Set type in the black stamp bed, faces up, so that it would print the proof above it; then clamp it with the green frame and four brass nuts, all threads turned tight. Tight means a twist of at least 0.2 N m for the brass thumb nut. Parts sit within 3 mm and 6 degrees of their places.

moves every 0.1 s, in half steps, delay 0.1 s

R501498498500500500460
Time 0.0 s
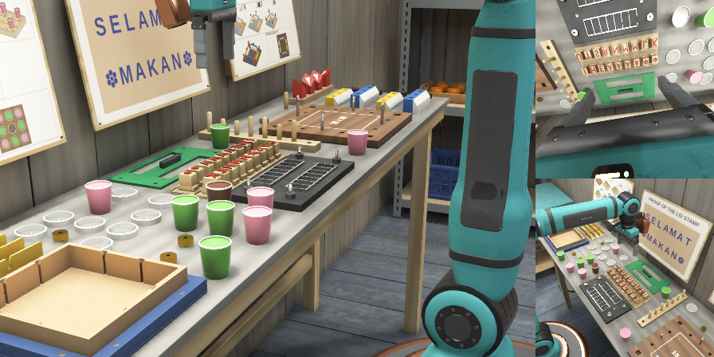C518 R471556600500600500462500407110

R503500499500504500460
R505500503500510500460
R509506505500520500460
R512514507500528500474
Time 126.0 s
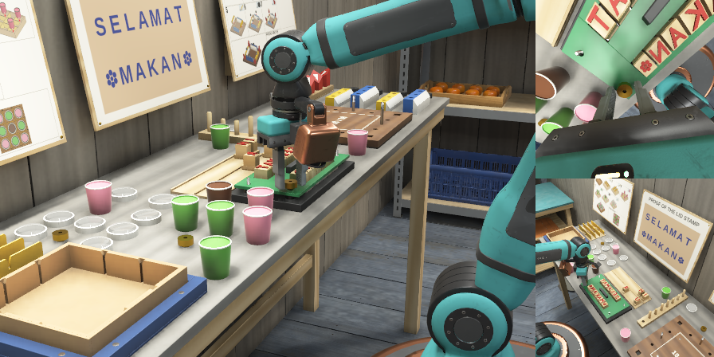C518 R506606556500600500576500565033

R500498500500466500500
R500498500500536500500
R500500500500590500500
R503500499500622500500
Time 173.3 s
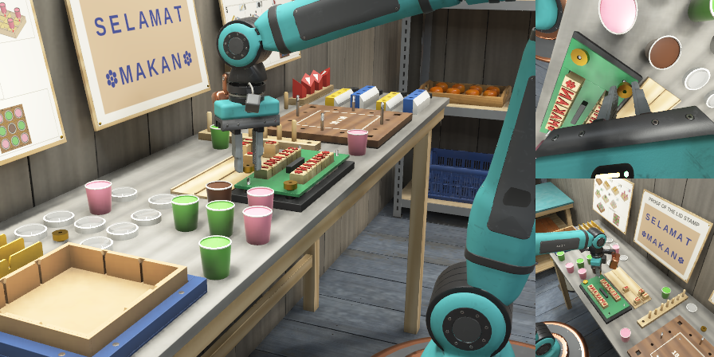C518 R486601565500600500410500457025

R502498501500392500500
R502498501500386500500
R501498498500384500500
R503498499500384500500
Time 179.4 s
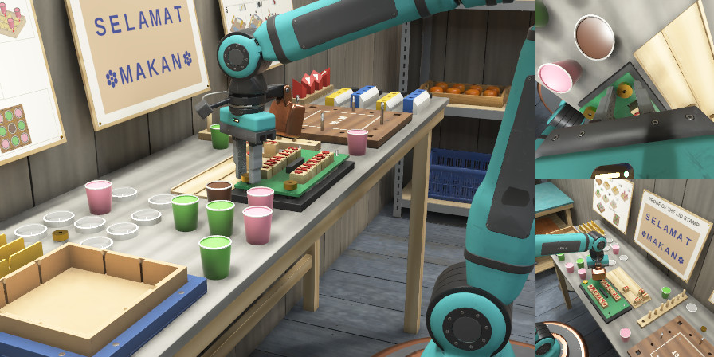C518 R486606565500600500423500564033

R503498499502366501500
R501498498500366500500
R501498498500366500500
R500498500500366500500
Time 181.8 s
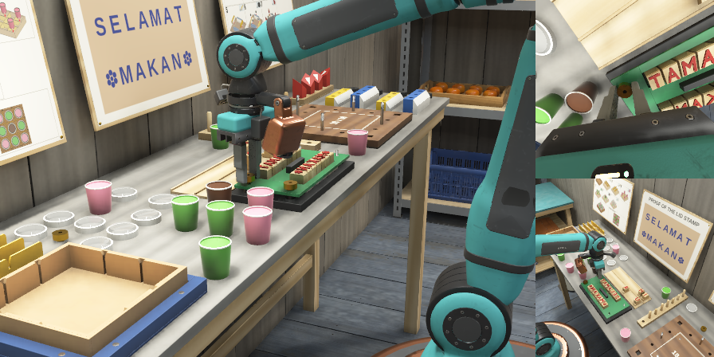C518 R486606565500600500559500580024

R503498499500588500500
R503498499500622500500
R503498499500632500500
R503498499500634500500
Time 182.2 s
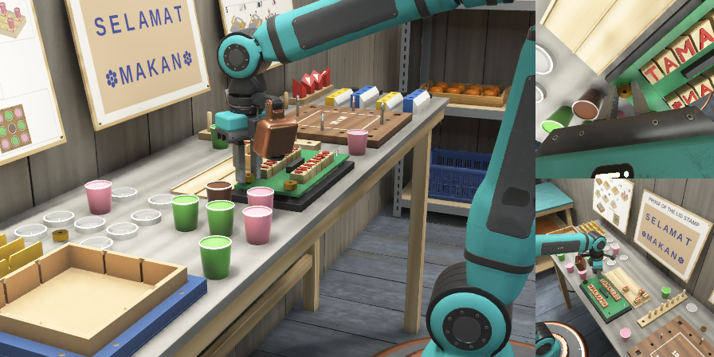C518 R487606565500600500591500541023

R503498499500634500500
R503498499500634500500
R501498498499634502500
R501498498499634502500
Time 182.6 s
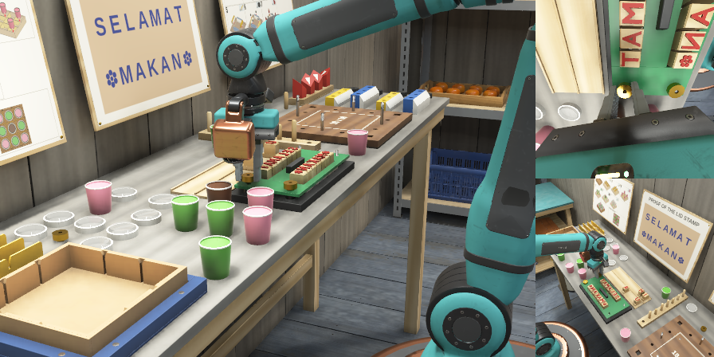C518 R487606565500600500592500461023

R501498498499634502500
R501498498500634500500
R501498498500634500500
R501498498500634500500
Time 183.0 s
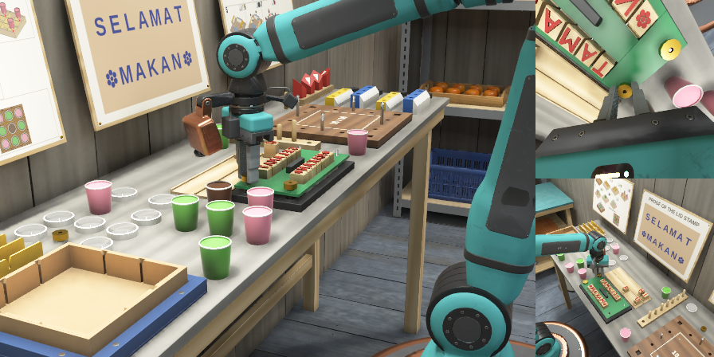C518 R487606565501600500534500406023

R501498498499634502500
R501498498500634500500
R501498498500634500500
R501498498500634500500
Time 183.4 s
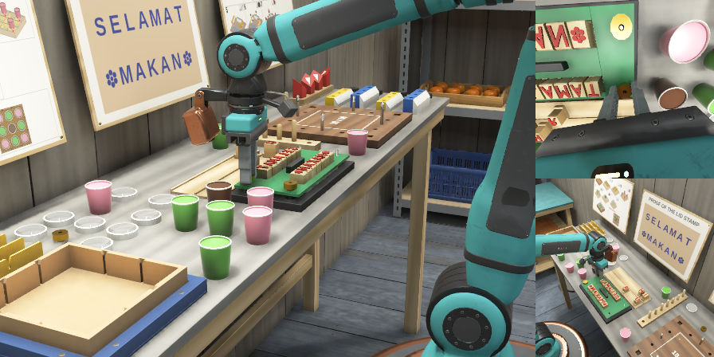C518 R487606565500600499455500411023

R503498499502634501500
R502498501500634500500
R502498501500634500500
R503498499500634500500
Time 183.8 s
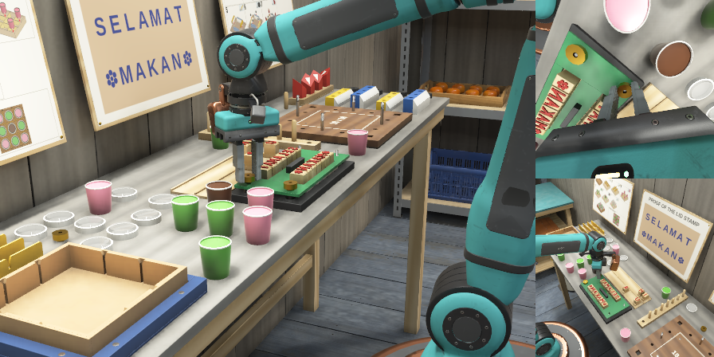C518 R487606565500600500404500473023

R503498499500634500500
R503498499500634500500
R503498499500634500500
R503498499500632500500
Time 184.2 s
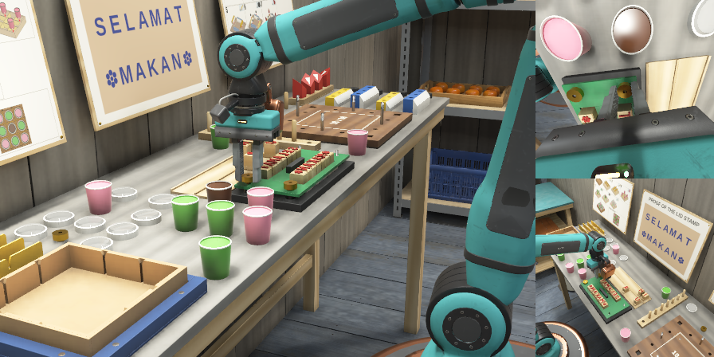C518 R487606565500600500414500552023

R503498499500632500500
R503498499500634500500
R503498499500626500500
R503498499500588500500
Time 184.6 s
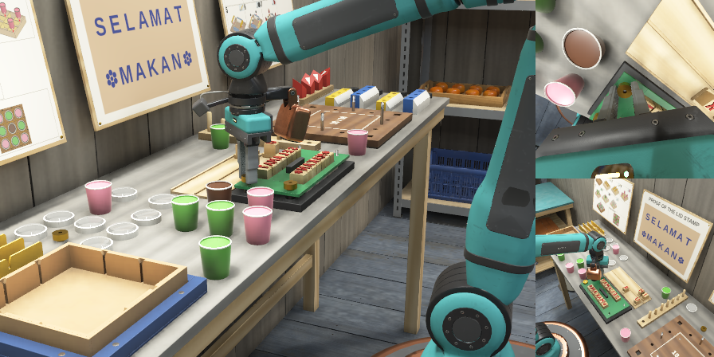C518 R486606565500600500479500598023

R503498499500546500500
hold
hold
hold
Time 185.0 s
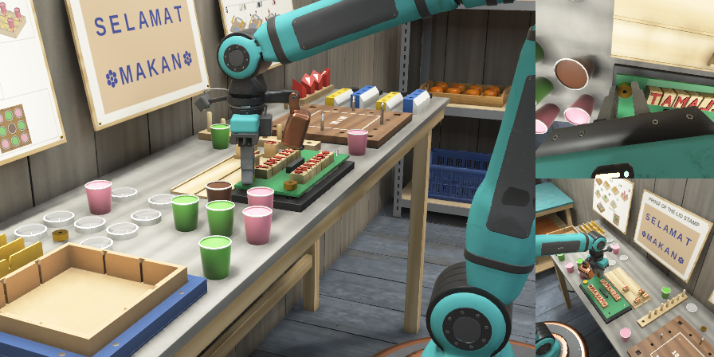C518 R486606565500600500508500600023

R503498499500496500510
R503498499500486500500
R502498501500450500500
R500498500500408500500
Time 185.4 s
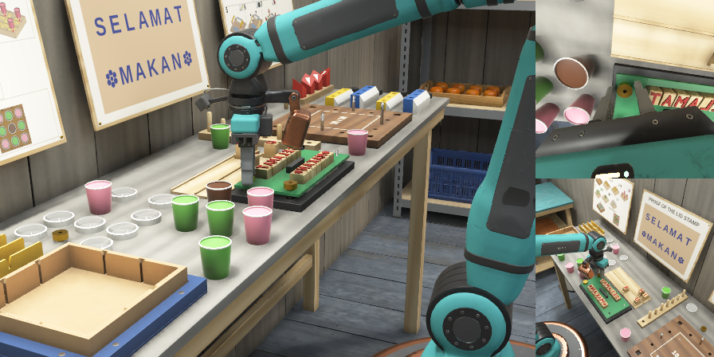C518 R487606565500600500503500600033

R500498500500380500500
R501498498500368500500
R503498499500366500500
R503498499500366500500
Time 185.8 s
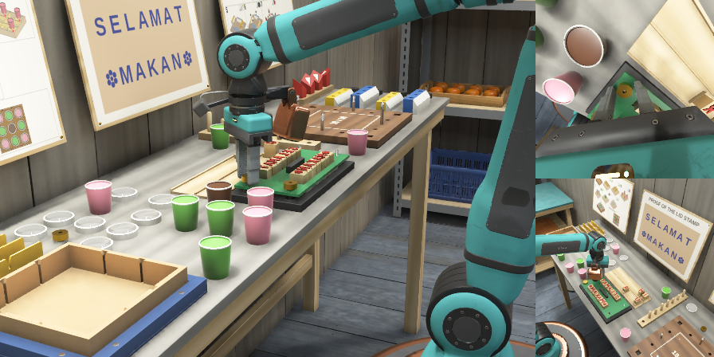C518 R487606565500600500437500578033

R503498499502366501500
R501498498502366501500
R501498498502366501500
R500498500500366500500
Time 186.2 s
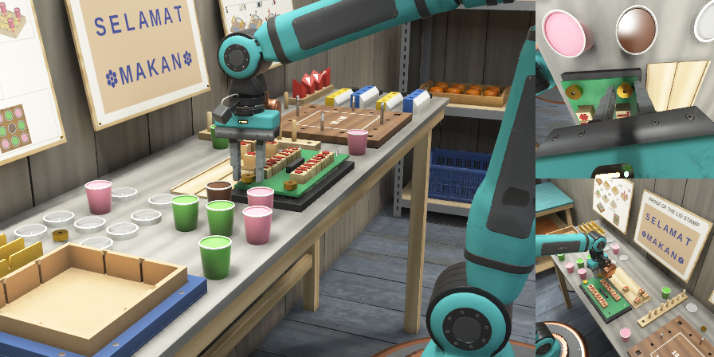C518 R487606565500600500400500507033

R502498501500366500500
R503498499500366500500
R503498499500366500500
R503498499500366500500
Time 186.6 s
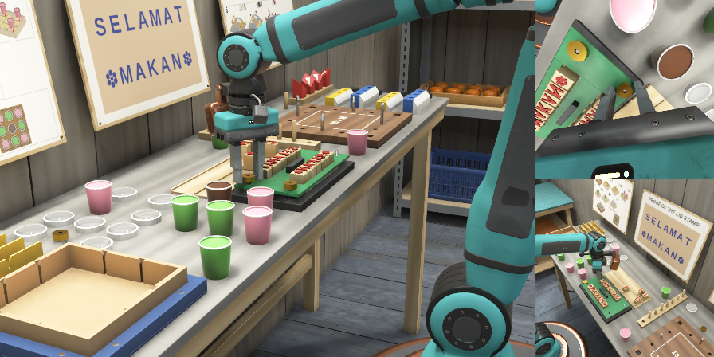C518 R487606565500600500427500432033

R502498501500368500500
R501498498499368502500
R501498498499366502500
R503498499500366500500
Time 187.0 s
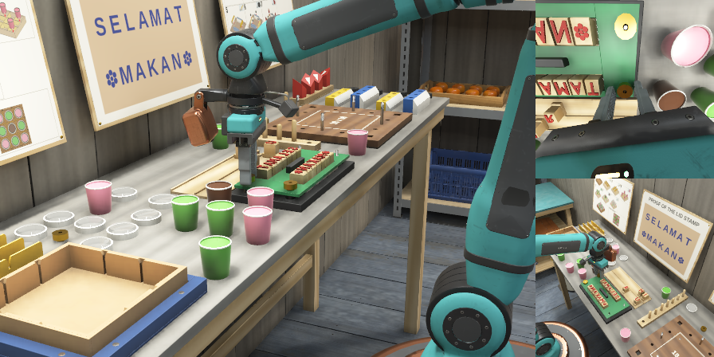C518 R487606565500600500499500400033

R502498501500366500500
R502498501500366500500
R500498500500366500500
R501498498500366500500
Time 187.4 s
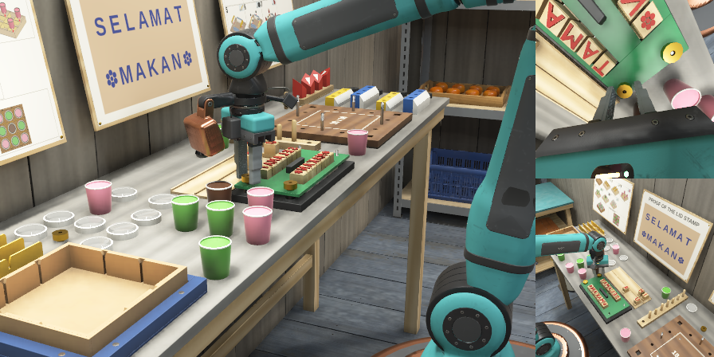C518 R487606565500600500573500432033

R501498498500366500500
R503498499500366500500
R502498501501368498500
R502498501501368498500
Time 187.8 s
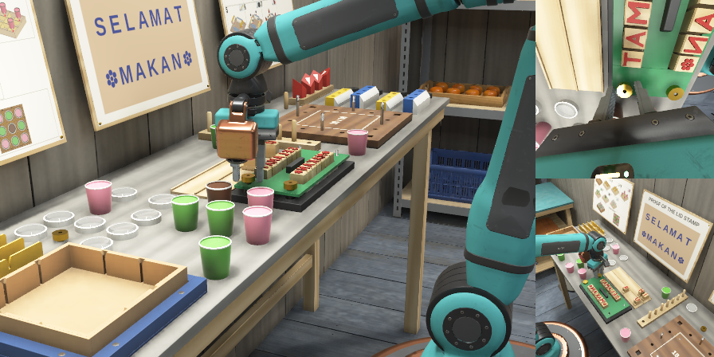C518 R487606565500600500600500507033

R500498500501366498500
R501498498500374500482
R503498499500414500500
R503498499500466500500
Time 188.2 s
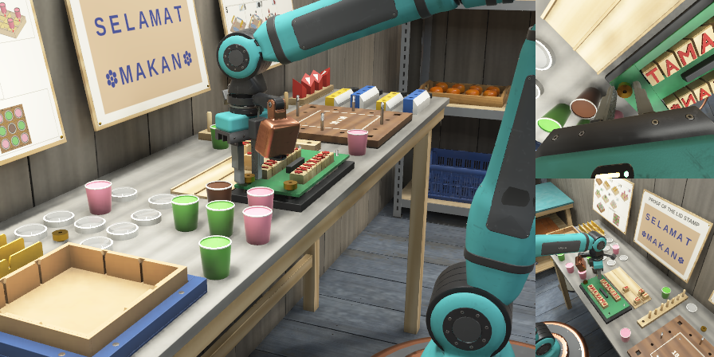C518 R487606565500600500566500575024

R503498499500536500500
R503498499500588500500
R503498499500622500500
R503498499500632500500
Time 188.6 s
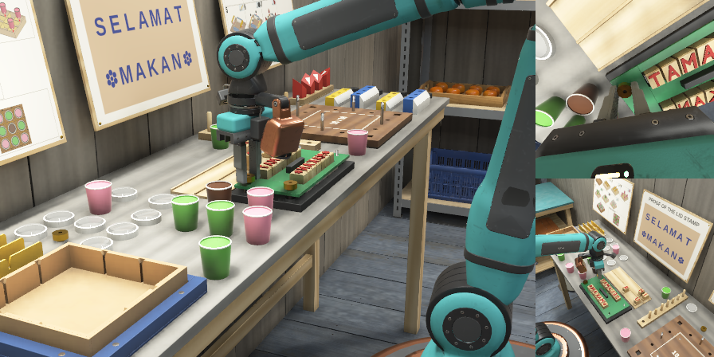C518 R487606565500600500581500558023

R503498499500634500500
R503498499500634500500
R503498499500634500500
R503498499500634500500
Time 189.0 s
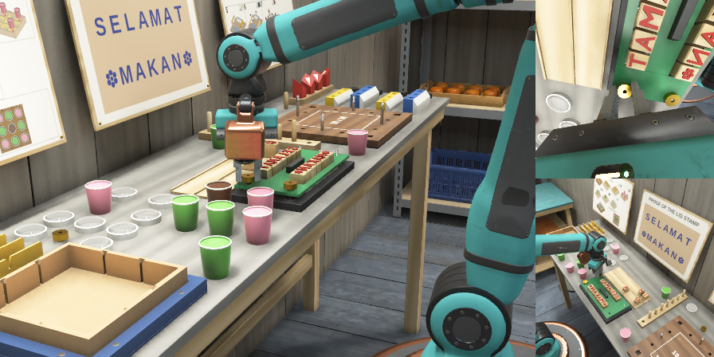C518 R487606565500600500598500481023

R501498498500634500500
R501498498499634502500
R501498498499634502500
R501498498499634502500
